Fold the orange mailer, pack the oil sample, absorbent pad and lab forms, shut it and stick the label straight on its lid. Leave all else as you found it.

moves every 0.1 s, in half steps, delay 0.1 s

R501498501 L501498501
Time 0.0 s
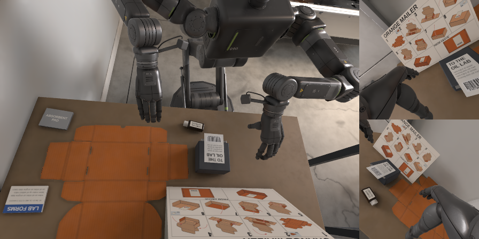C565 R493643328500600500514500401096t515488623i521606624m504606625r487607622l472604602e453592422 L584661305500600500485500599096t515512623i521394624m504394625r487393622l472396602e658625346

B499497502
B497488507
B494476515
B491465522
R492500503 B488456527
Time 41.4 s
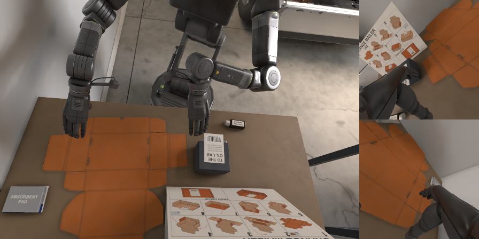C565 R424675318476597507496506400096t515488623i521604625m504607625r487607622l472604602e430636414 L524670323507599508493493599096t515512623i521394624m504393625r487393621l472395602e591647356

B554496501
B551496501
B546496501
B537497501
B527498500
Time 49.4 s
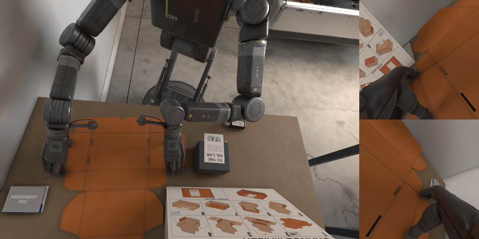C565 R411691294477597506494505400096t515488623i521606624m504608625r487607622l472604602e416645393 L507690297507600506494495600096t515512623i521394624m504392625r487393621l472395602e579656336

R497502541503510500500 L495502509500510500500
R497502541503510500500 L496502507500510500500m500503501
R498504531m500498501
R499504518503504500500i501500500 L499500504503504500500
Ri500499500 L499502504m501503501
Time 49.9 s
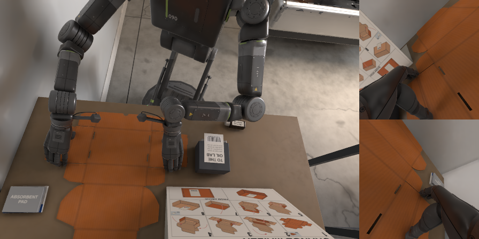C565 R411691301477597507488505401096t515488623i522607624m504608625r487607622l472604602e413647399 L507690298507600505500495600096t515512623i521394624m503393625r487393621l472395602e580656336

Rm500497501
Li501500500
Rm500496501
R499504504
Lm502504501
hold
Li500501500m502504502
Ri501502499
hold
Ri501503499m500496501
Rm500496500 Li500499500
Ri500503498 L499502504
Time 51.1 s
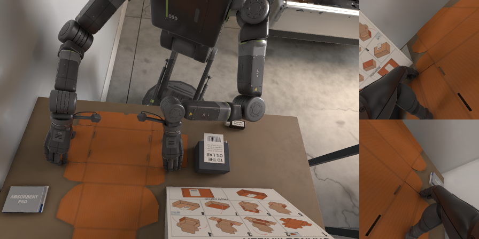C565 R411691301477597507488505401096t515488623i521605624m504606625r487607622l472604602e413647399 L507690298507600505500495600096t515512623i521395624m504394626r487393621l472395602e580656336

Lm501504500
B492497500
Rm500498501 L500502503 B478492500
Ri501503498m500498501 B463487500
Ri501503498m501497501 Li500502501 B454484500
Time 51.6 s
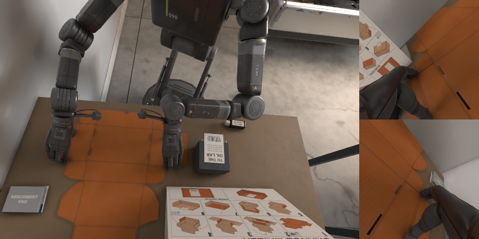C565 R412691309477597507488505401096t515488623i520606624m503607625r487607622l472604602e413647408 L507690305507600505500495600096t515512623i521393624m505392625r487393621l472395602e580656345

Rm501496501 B452483500
B456485501
Ri501504498 B469489501
Rm501499501 Lm499498500 B484495500
Rm501500501 Lm499497500 B491503499
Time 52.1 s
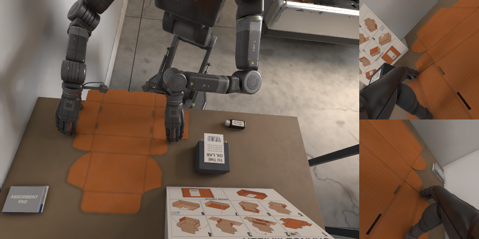C565 R413690332477597508488505401096t515488623i521606624m504604626r487607622l472604602e414648427 L508690329507600505500495600096t515512623i521394624m505397626r487393621l472395602e581656364

Ri501504498 B484513499
Ri501505497m501503500 Lm500496500 B472521499
Rm503503500 Lm499497500 B463526500
Lm498501500 B463525500
Rm503497500 B472519499
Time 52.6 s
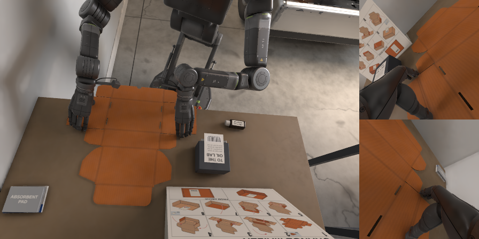C565 R425691339476597508487505401096t515488623i521608623m503608625r487607622l472604602e425647435 L521690335507600505500495600096t515512623i521395624m505391625r487393621l472395602e592656371

Lm499502500 B487509499
Ri500501500m499500500 Lm500501500
Ri499500500m499501500
Li500499500
Ri499499500m499502500 Lm502500501
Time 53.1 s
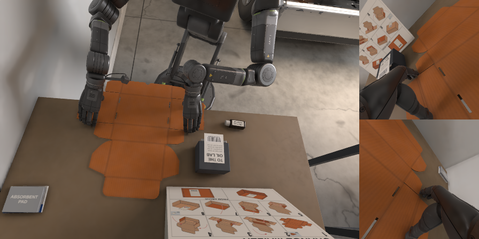C565 R430691342477597508488505401096t515488623i521608623m505605625r487607622l472604602e432647440 L525690338508600505500495600096t515512623i521395624m503394625r487393621l472395602e599656376

Ri500499500
Ri500498501
hold
Ri501497501
hold
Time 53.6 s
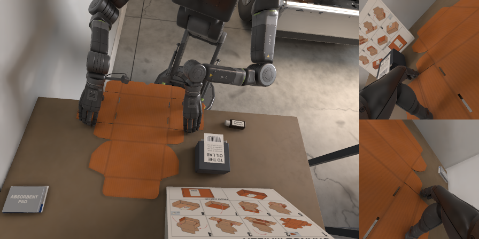C565 R430691342477597508487505401096t515488623i521607624m504607625r487607622l472604602e432647440 L526690339507600505500495600096t515512623i521395624m504393625r487393621l472395602e599656376

Rm500500501
R501498501500500500500i501497501 L501498501500500500500
hold
hold
hold
